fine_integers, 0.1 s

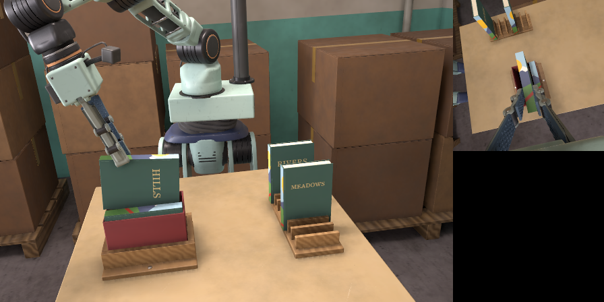R 637 -127 232, -4 34 -94, 99 13 0, 21. Base. Camera 1363 83 516, -93 -1 -38, 1 100 -6
63675,-12726,23173,-18940,-21485,-3318,2141,0,0,0

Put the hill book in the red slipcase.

63568,-12238,22873,-18922,-21476,-3337,0,-9,4,1
